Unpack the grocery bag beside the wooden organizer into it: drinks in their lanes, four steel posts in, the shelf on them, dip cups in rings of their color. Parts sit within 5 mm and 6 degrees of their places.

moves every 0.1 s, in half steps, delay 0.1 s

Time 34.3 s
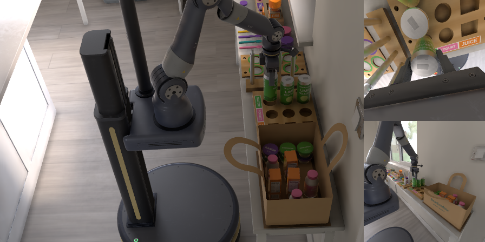C545 R553829621500600500499500400053e496711601

hold
hold
R497502499
R496506498
R496512498
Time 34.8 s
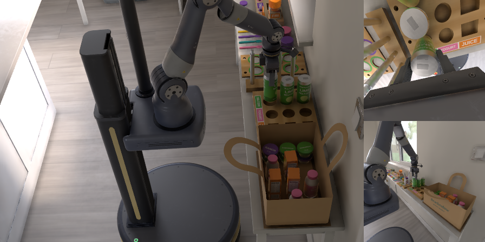C545 R553830621500600500499500400053e496711601

R499516498
R500520500
R499522498
R499524498
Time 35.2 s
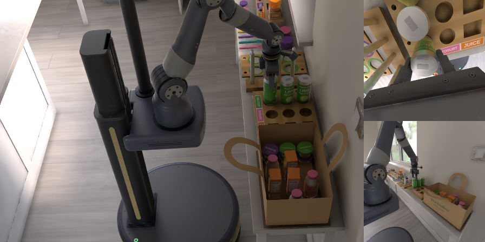C545 R553835621500600500499500400053e499713602

R499522498
R497514499
hold
hold
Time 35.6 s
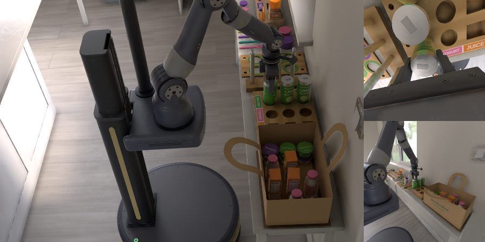C545 R553838621500600500499500400053e501715603

R497502499501500502510
R499502498501500502508
hold
R499498498
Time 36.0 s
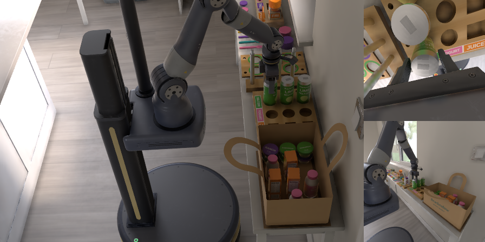C545 R553839621500600500499500400061e502715603

hold
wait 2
R499476498
R498450497
R497434483
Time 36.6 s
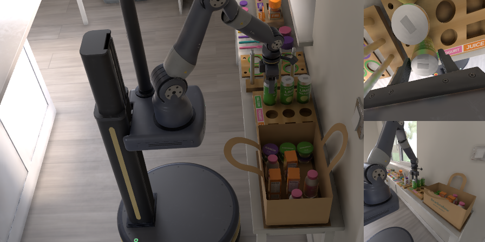C545 R553835621500600500499500400061e498713601

R496430465500500500497
R493438432
R490454401500500500497
R487472384
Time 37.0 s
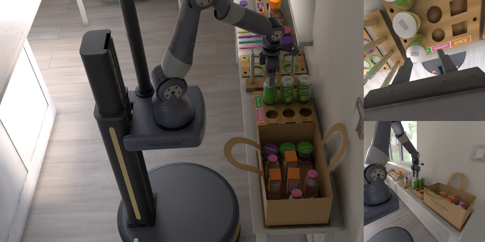C545 R551822610500600501499501400056e488707593

R486484383
R487492384
R489496391498500501497
R490500413
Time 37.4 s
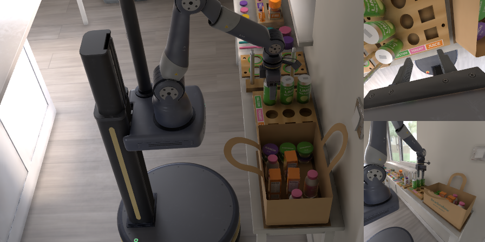C545 R549818588500600501499501400056e484705587

R493502437
R494502443
R493504437498500501497
R491506415
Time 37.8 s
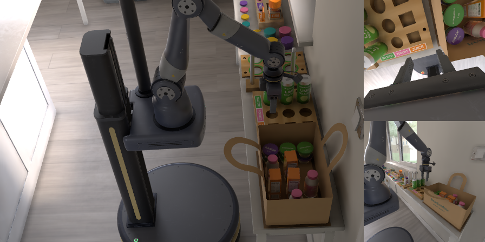C545 R548818570500600501499501400050e484706581

R490508392
R487512384
R486518383499500498497
R489528388
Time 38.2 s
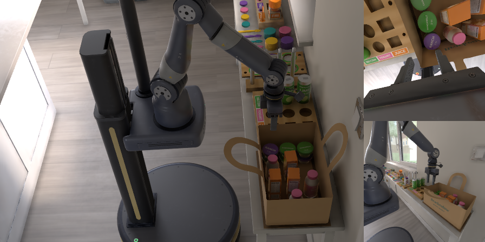C545 R546821547500600501499501400047e487708572

R489538399
R494540431
R497536467
R497522488
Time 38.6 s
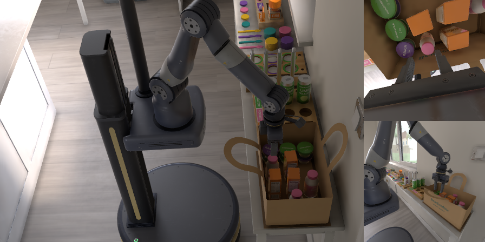C545 R544829529500600500499500400047e493712562

hold
R500500500500500500500
hold
R500502500
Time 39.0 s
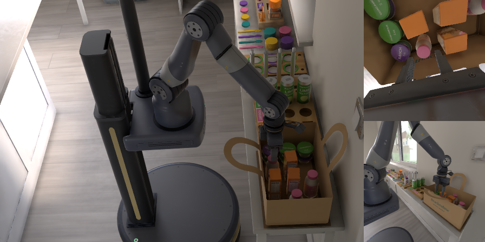C545 R544831528500600500499500400047e493713562

R499522503
R499542503
R501544502
R500534500
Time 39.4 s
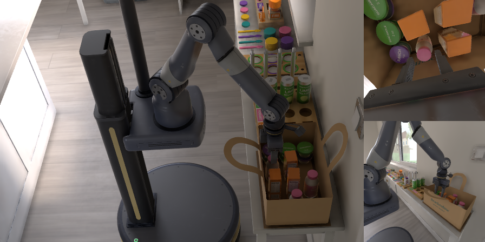C545 R544835528500600500499500400047e496715560

R498518501
hold
hold
R500498500500500500483
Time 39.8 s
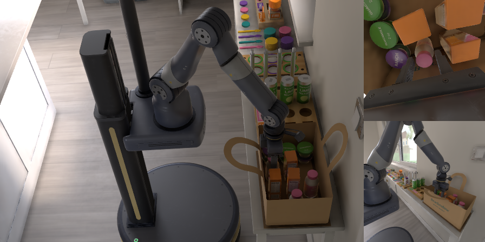C545 R544840528500600500499500400047e499717558

hold
hold
hold
hold
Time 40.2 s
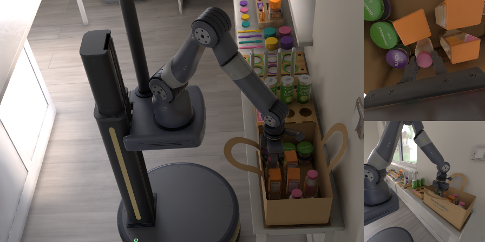C545 R544840528500600500499500400033e499717558

hold
R498500501500500500496
hold
R498500501
hold
R498500501
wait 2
R498476501
R498448501
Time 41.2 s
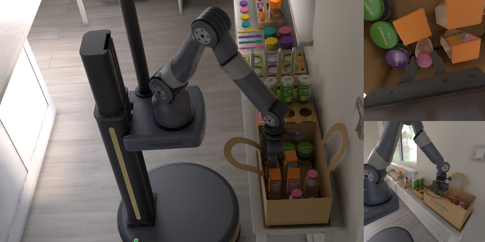C545 R544838528500600500499500400033e498716559

R500414500
R501388502
R504378511
R513382525500498500500
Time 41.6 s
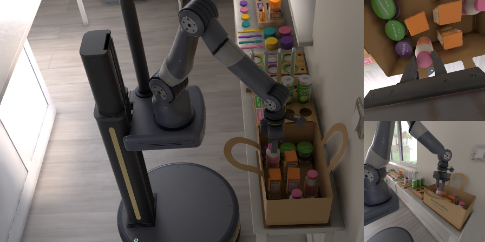C545 R544816529500600500499500400033e487709567

R531402552500496500500
R545426576500494500500
R553452594500494500500
R558472603500492500500
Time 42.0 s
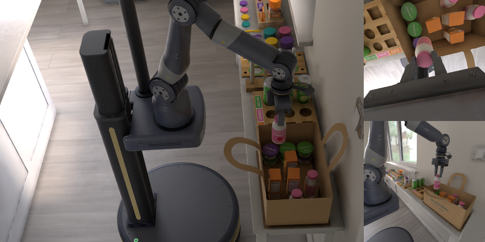C545 R553799545500600500503500400033e482706576

R560490606500492500500
R560502606502494499500
R561512608502492499500
R561520608502492499500
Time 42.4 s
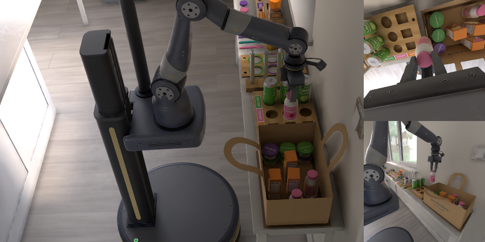C545 R566799569499600500509500400033e490708581

R559528604501492497500
R557536601501494497500
R556552595500494500500
R551570586500494500500
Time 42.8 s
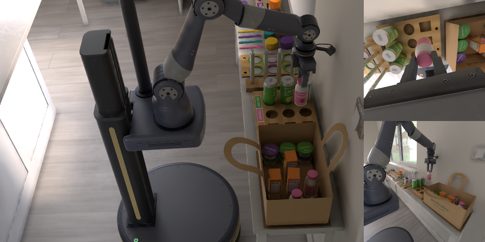C545 R577805589500600500513500401033e498711586

R540588567502494499500
R525596546
R511580519
R502556503
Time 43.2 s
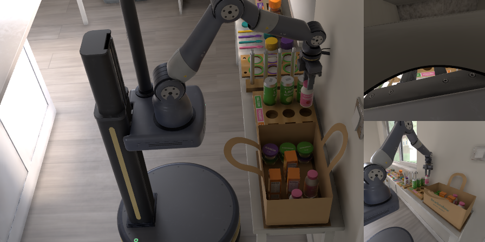C545 R585826602500600500516500401033e514722594

R499528498
hold
hold
hold
hold
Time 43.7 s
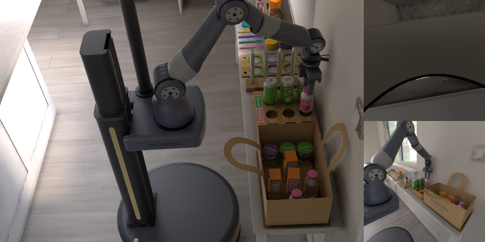C545 R585830602500600500516500401033e516723594

hold
R498498497
hold
hold
R497496499
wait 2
R497502499
R496506498
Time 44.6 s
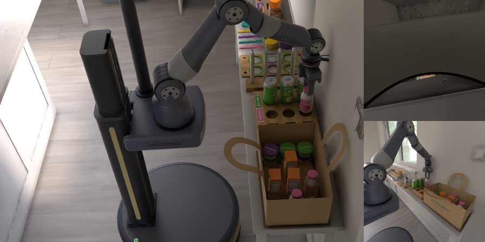C545 R585830602500600500516500401033e516723594

R496508498
R497512499
R497518499
R499522498
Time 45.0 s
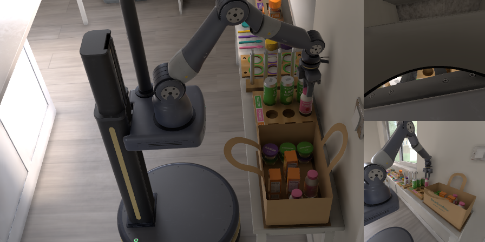C545 R585832602500600500516500401033e516724594

R499524498
R499522498
R497512499
hold
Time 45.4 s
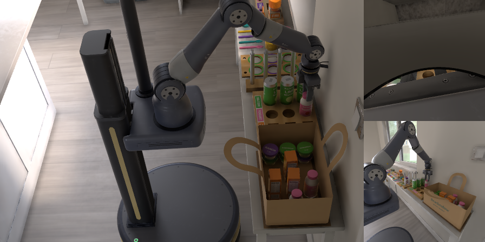C545 R585838602500600500516500401033e519726594

hold
R497498499500500500510
R499498498500500500508
hold
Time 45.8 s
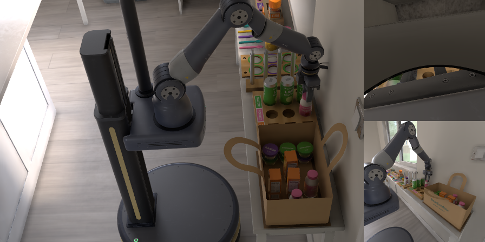C545 R585838602500600500516500401041e519726594

hold
hold
hold
hold
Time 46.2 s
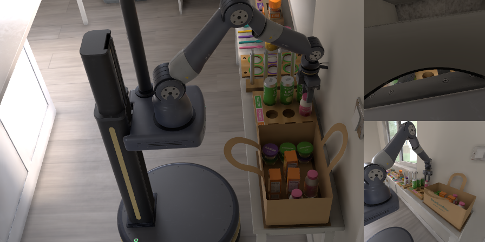C545 R585838602500600500516500401041e519726594

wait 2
R499476498
R497454490
R493444460500502500500
R489446427500504500500
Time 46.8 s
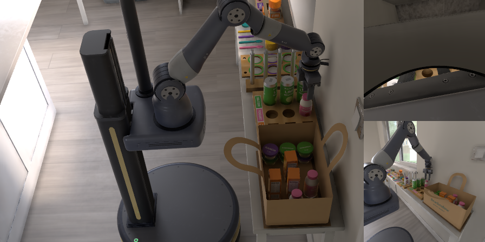C545 R585830598500600500516500401041e515723592

R487460399500506500500
R485474384500506500503
R482482376500506500500
R482488376500506500500
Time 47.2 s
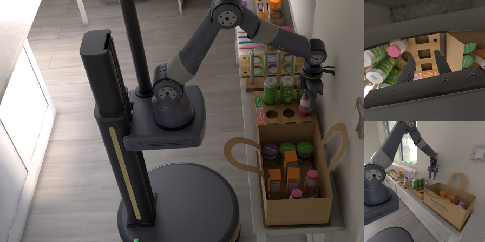C545 R582824577500600500512500401044e512720584

R482490376500506500500
R483492377498508501500
R485494376498508501500
R484496375500506500500
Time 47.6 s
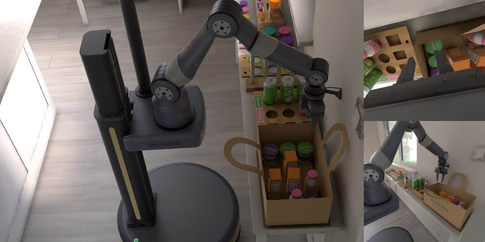C545 R579822546500600501506501400044e510720569

R484500379500506500500
R485506376497506499503
R486516385497506499500
R487526396500506500500
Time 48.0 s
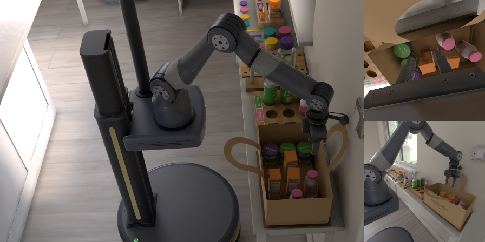C545 R576824519500600500501500400047e510726556

R491534429500504500500
R492534463
R497520488
R499506498
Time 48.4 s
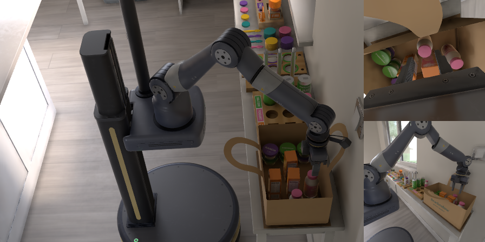C545 R574830509500600501499501400047e512730550

hold
hold
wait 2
R499498503
hold
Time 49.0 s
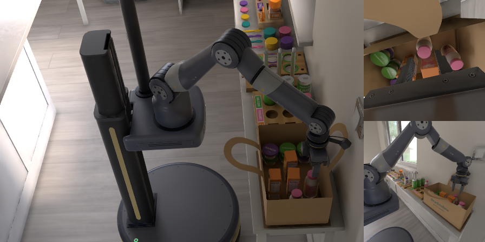C545 R574831509500600500499500400047e513731550

R499498503
hold
hold
R498522501
R497544499
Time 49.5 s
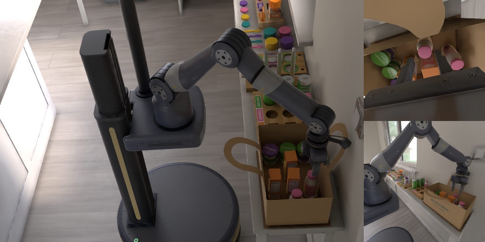C545 R575832509500600500499500400047e513731549

R497546499
R498532501
R498516501
hold
